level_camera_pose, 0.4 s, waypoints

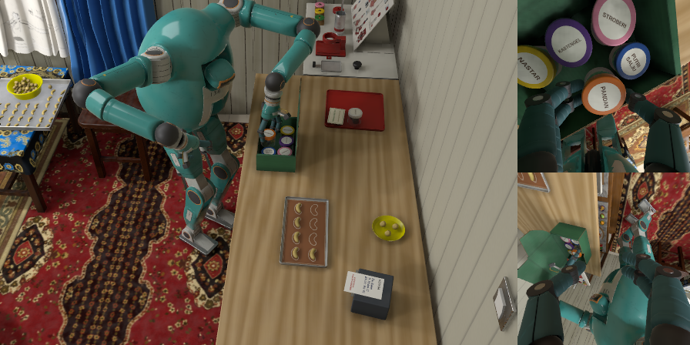R -204 1321 1394, 31 79 53, -93 35 3, 52, tips 0 -35 146, 12 34 147, -12 34 147. L 32 1488 1661, -10 98 -14, -58 -17 -79, 52, tips 0 35 145, 12 -35 147, -12 -34 147. Base. Camera 1573, 0 71 70, 100 0 0
R449830598531579553407535503052t500500500i500500500m500500500 L508872665490598486442483421052t500500500i500500500m500500500 B500500500

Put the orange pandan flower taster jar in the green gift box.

Ri500501500m500501500 L508881665490598486442482421037t500491498i500509499m500508499
